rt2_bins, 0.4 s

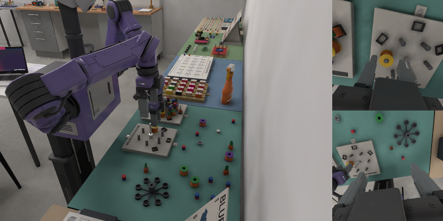R 389 -130 309, 0 0 -100, 0 -100 0, 94. L 332 104 81, 0 0 -100, 0 -100 0, 44. Base. Camera 638 -798 732, -23 82 -53, 96 27 -1

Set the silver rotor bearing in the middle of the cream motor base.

0 128 128 128 128 128 128 0 200 120 119 127 128 128 143 128 128 128
